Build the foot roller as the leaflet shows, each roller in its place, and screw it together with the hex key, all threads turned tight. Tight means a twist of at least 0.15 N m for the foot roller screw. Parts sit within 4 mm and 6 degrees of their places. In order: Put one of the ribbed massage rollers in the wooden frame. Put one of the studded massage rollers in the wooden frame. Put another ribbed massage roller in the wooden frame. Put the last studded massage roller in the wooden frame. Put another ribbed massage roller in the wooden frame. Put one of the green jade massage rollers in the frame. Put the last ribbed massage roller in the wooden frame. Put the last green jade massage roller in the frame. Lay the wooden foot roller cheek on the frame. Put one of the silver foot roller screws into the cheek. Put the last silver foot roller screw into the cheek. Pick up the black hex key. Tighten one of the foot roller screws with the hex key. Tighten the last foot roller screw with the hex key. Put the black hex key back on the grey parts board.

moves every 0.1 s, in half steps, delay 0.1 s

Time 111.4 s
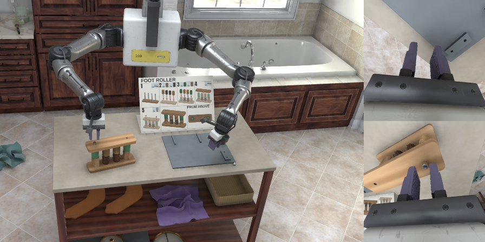C533 R426778626500600500402500483021e377713689 L572799648485598512570502571026e604736720

L611556508484506481500e527506532
L587544504486504485500
L562530503490504489500
L532516502495502494500
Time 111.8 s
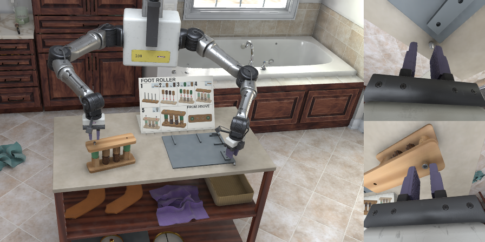C533 R426778626500600500402500483021e377713689 L592809650497600501573501568026e608738726

L513506500
hold
hold
L500500500
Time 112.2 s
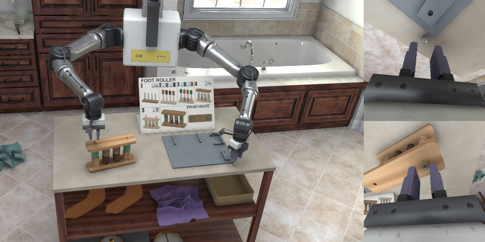C533 R426778626500600500402500483021e377713689 L595811650499600500573500568026e608738726

hold
L500504500
L500518500
L500534500
L498544501
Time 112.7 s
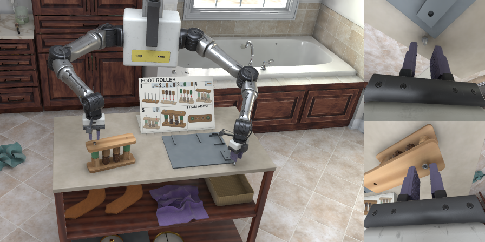C533 R426778626500600500402500483021e377713689 L596814650499600500573500568026e607740726

L498544501499500498474
L500528500
L500514500500500500500
hold
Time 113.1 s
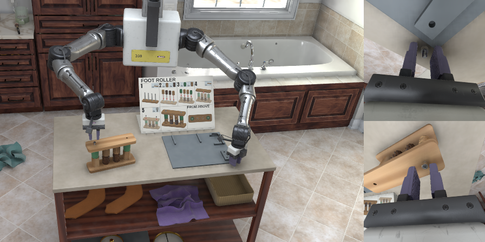C533 R426778626500600500402500483021e377713689 L595821650500600500573500568023e605743725

hold
hold
hold
hold
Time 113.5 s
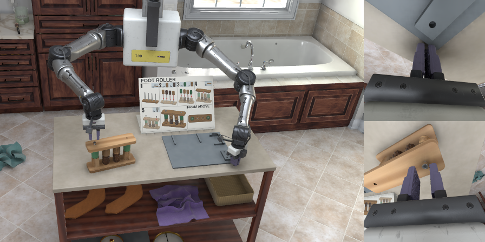C533 R426778626500600500402500483021e377713689 L595821650500600500573500568005e605743725

hold
R507492505499500494507 L500478500
R517484512496500487500 L500456500
R527476518493500477500 L500428500
R533470522490498471500 L492412502502500504500e524456513
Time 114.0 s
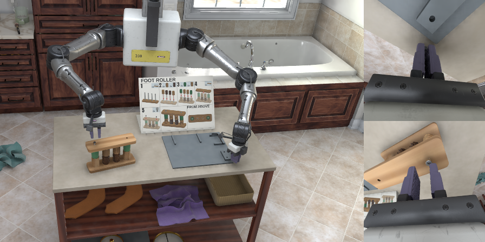C533 R429775628509600497402508482021e373713691 L595813650500600500573500568005e608739726

R538464528490498465500 L472402502504500513500e520452504
R544458530488498461500 L449408505507500523500e513466505
R544454532488498461500 L426418507510500531500e504480498
R545454534487498460500 L410428508511500537500e497490495
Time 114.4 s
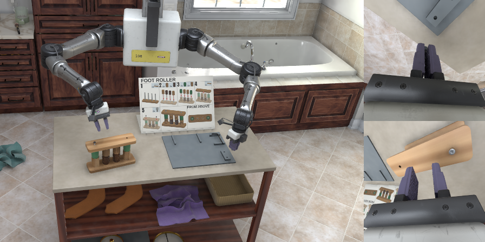C533 R438766634534593489407531479028e364714697 L586793651486599504573508568005e611732727

R544456532489498459500 L403434507513500540500e492494488
R544456532489498459500 L403436507514500542500
R544454532488498461500 L403434507512500543500
R544452532487498460500e474512524 L402434508512498543500
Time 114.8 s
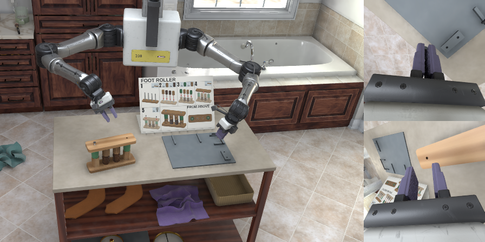C533 R447757641559579482420554474028e357717702 L566779653458590512568523570005e609731725

R543452533487498460500e477514522 L402434510514498542500
R543452533489498459500e477514522 L403434507514500542500
R543452533489498459500e486516516 L403432507512500543500
R543452533487498460500e487522515 L403430507512500543500
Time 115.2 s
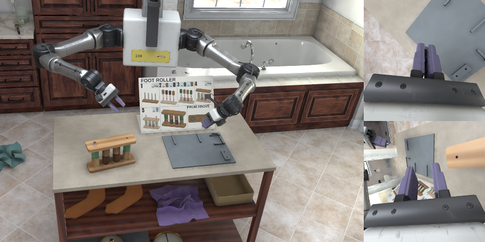C533 R456747648579556476439572468028e353719707 L546765654434572519559535573005e606733722

R541452534487498460500 L406430508512500543500
R542450535487498460500 L406430508512500543500
R541450534487498460500 L408430507512498543500e477514480
R543450533488498461500 L410430506511498541500
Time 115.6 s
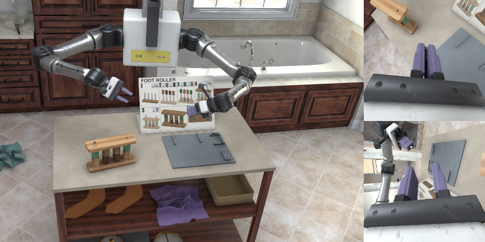C533 R465736655592529473462583460028e352725709 L526751656415547524546545577005e601736718

R550452529488498461500 L410430506511500541500
R559456525489498463500 L410430506511500541500
R562468514491498473500 L411430505513498540500
R562480503494498483500 L416434505512498539500e450548480
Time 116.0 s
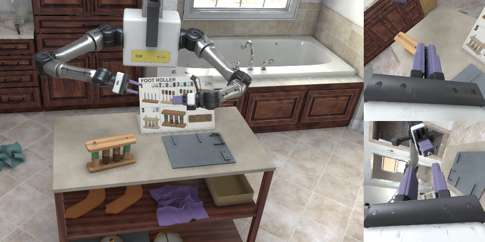C533 R476728660596504473483587453028e357729705 L507736657405519526532549581005e594741713

R551488495 L433446504509500533500e448554485
R537496493 L451462504505500524500e453550490
R520498495500500500500 L471478501504498513500
R510502497
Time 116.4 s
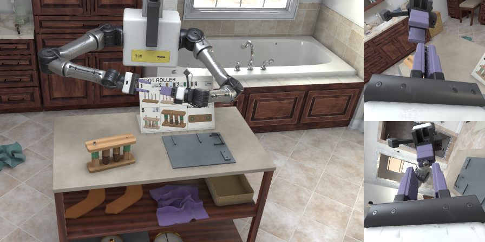C533 R484726659597500474487586451028e363721698 L496727658404500526523550583005e585750711

L500498500501500502500
R502500499
hold
hold
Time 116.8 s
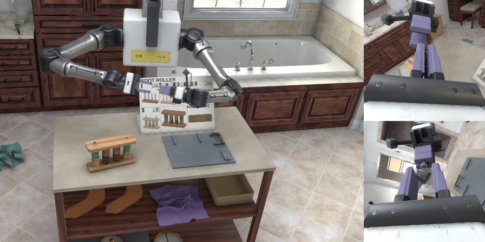C533 R485726658596500474487586452028e363720698 L496727658404499526522550584005e585751710

R519498498
R535498494
R544496490
R541500489500500500472
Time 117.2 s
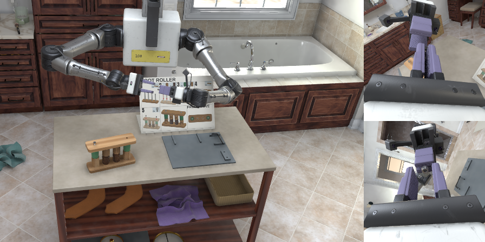C533 R491726657597500474487586452028e369714694 L496727658404499526522550584005e585751710

R528500493
R513502498
R502500499
R500500500
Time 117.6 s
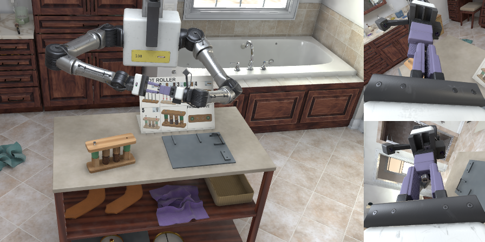C533 R494726656597500474487586452013e373712691 L496727658404499526522550584005e585751710

hold
hold
hold
hold
L500500500500500500521
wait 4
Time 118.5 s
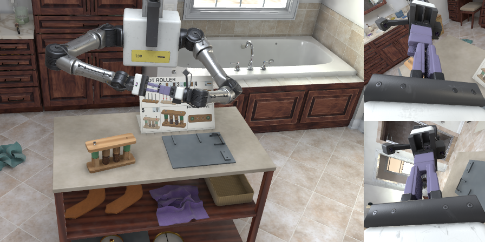C533 R494726656597500474487586452012e373712691 L496727658404499526522550584008e585751710

hold
hold
hold
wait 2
R478500506
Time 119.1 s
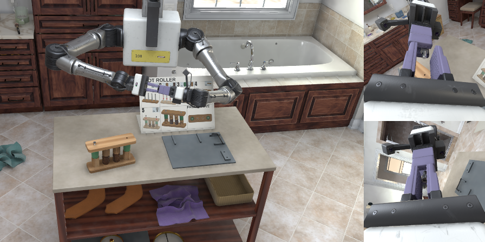C533 R494726656597500474487586452012e373712691 L496727658404499526522550584026e585751710

R456504510502500504500
R444526505504498522500 L498500501
R451548495504494540500
R461562483506492553500
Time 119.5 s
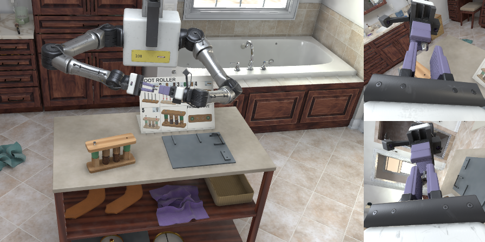C533 R486729658596511475478585453012e365713696 L496727658404499526522550584026e585751710

R468570480509492560500e505454497
R470572479508492563500e521438488
R467572478508492563500e531444482
R467574478509492564500e541450480
